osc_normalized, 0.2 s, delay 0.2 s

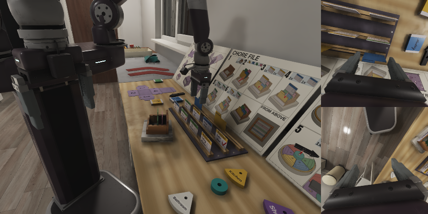R 322 -136 979, 0 0 -100, 0 100 0, 94. L 349 422 830, 0 0 -100, -81 59 0, 80. Base. Camera 665 -261 1140, -55 71 -44, 79 62 0

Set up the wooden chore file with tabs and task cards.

[0.000, 0.000, 0.000, 0.000, 0.000, 0.000, -1.00, -0.002, 0.000, -0.009, 0.000, 0.000, 0.000, -0.71, 0.000, 0.000, 0.000]
